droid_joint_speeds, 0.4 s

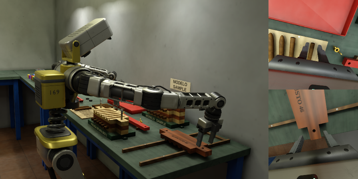R joints 79 60 -79 47 -83 90 -104, 489 -514 938, 0 21 -98, 100 0 0, 68. L joints 90 63 -101 97 -98 70 36, 487 333 920, 19 -1 -98, 0 -100 1, 30. Torso joints 432. Base. Camera -403 -1316 1400, 52 83 -19, 85 -53 3

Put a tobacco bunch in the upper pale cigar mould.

[0.00, 0.00, 0.00, 0.00, 0.00, 0.00, 0.00, 0.38, -0.05, 0.00, -0.01, -0.01, -0.03, -0.05, 0.01, 0.73, 0.000, 0.000, 0.000, 0.000]
